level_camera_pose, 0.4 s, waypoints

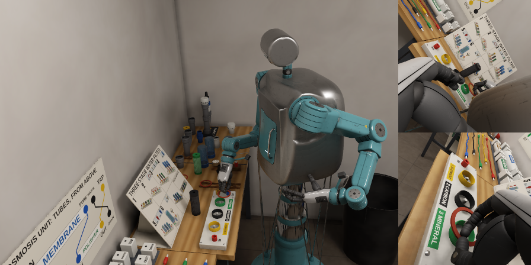R 43 944 1335, 1 100 0, -52 0 -86, 0, tips 18 37 106, 19 53 108, 7 45 64. L 325 798 1146, -39 -3 92, 87 -34 35, 96, tips 15 12 123, 21 -106 124, 4 -106 125. Base. Camera 1017, -4 42 91, 100 9 0
R511736584501600500448500414000t500500500i500500500m500500500 L581700537461497592587466535096t500500500i500500500m500500500 B500500500

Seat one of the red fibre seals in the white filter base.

R501737554500600499438500422000t501503498i501496498
